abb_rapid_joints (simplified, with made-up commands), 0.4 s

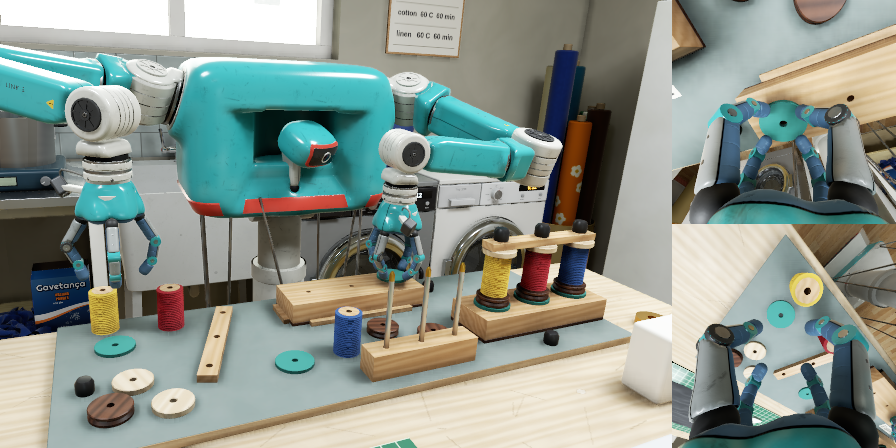R joints 68 87 -70 126 93 -80 -37, 361 -353 135, 0 -1 -100, 0 100 -1, 63, tips 0 -39 123, 38 0 123, 0 38 123, -38 0 123. L joints 66 39 -67 122 -104 95 30, 333 107 74, -1 -1 -100, 45 -89 1, 42, tips 0 26 122, 29 0 122, 0 -29 122, -29 0 122. Torso joints 485. Base. Camera 1123 -359 422, -88 39 -28, 39 92 5
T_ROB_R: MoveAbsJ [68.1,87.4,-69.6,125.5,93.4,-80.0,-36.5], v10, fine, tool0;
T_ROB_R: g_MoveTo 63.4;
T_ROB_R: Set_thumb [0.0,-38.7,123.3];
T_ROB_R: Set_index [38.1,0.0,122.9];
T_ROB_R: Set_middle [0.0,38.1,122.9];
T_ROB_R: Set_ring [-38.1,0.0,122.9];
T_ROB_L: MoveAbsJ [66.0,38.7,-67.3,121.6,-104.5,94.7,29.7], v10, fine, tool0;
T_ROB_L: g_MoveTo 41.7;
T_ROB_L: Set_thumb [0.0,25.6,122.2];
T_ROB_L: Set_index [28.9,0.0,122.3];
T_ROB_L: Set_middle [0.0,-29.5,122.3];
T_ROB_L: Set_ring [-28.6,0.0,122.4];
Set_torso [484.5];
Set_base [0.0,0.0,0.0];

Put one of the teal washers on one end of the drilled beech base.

T_ROB_R: g_MoveTo 63.3;
T_ROB_R: Set_thumb [0.0,-38.2,123.1];
T_ROB_R: Set_index [39.0,0.0,123.5];
T_ROB_R: Set_middle [0.0,39.0,123.5];
T_ROB_R: Set_ring [-39.0,0.0,123.5];
T_ROB_L: MoveAbsJ [65.3,38.4,-68.0,121.2,-105.6,94.1,29.5], v20, fine, tool0;
T_ROB_L: g_MoveTo 27.2;
T_ROB_L: Set_thumb [0.0,18.8,119.8];
T_ROB_L: Set_index [16.0,0.0,118.1];
T_ROB_L: Set_middle [0.0,-16.6,118.2];
T_ROB_L: Set_ring [-15.7,0.0,118.2];
Set_base [0.2,0.0,0.0];
